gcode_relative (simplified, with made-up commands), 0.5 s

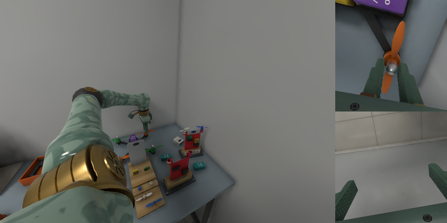R 398 -379 137, 0 0 -100, 0 100 0, 110. L 340 688 62, 0 0 -100, 10 100 0, 22. Base. Head 60 26. Camera 156 80 503, 45 78 -44, 86 -50 0

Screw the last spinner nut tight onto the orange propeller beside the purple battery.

T2 G91 G1 X-0.4 Y0.5 Z0.3 A-0.4 B-0.1 C56.9 S21.7
